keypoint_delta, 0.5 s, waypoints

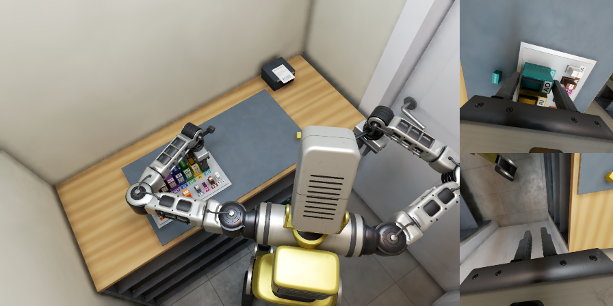R 416 1116 604, 0 100 0, -60 0 80, 20. L -198 1218 638, 1 100 1, 54 1 -84, 65. Base. Camera 1301, -6 88 48, 100 6 0

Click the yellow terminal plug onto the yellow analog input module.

R500500500 L503466501499500500498500500 B500500500
